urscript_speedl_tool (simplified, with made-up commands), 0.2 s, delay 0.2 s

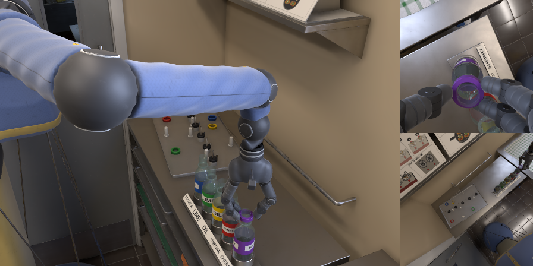R 125 718 815, -1 100 -2, -99 -1 13, 32, tips 0 -28 177, 15 27 178, -15 26 177. Base. Camera 919, 0 50 86, 100 0 0

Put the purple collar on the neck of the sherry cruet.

speedl(in_tool([0.000, 0.002, 0.017, 0.00, 0.00, 0.00]), a=5)
rq_move(226)
set_thumb([0.000, 0.000, 0.000])
set_index([0.000, 0.000, 0.000])
set_middle([0.000, 0.000, 0.000])
set_base([0.000, 0.000, 0.00])
